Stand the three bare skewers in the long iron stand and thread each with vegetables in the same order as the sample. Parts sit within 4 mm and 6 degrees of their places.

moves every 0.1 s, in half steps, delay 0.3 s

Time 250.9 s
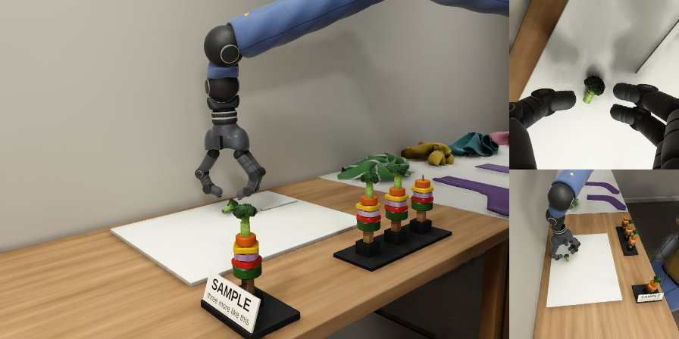C512 R482575518503600499593497464043t500466659i515532660m485532661e584448516

R501536498e493548512
R501540498
R500528497
R501512496
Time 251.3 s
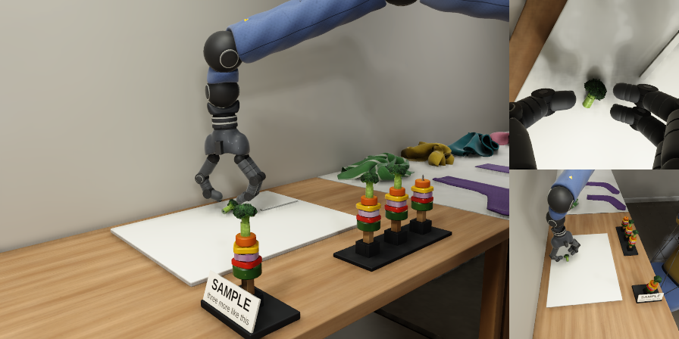C512 R482579519503600499594497466043t500466659i515532660m485532661e584452517

hold
hold
Rt500499501i500498499m500498499
Rt500502500i500496498m500495498
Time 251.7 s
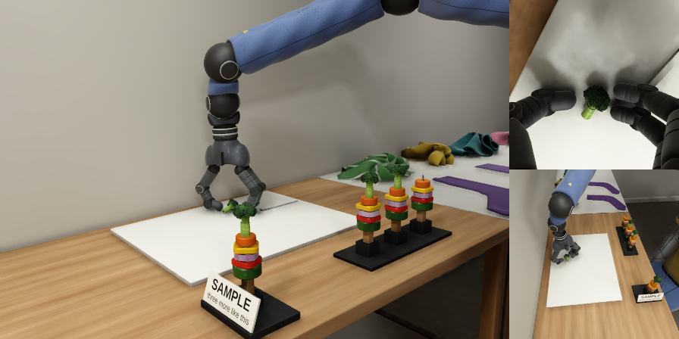C512 R482585519503600499594497466043t500466658i515532660m485532661e583457519

Rt500508497i500491497m500490497
Ri500492498
Ri500494499m500494499
Rt500504500i500495500m500496500
Rt500503500i500496500m500497500
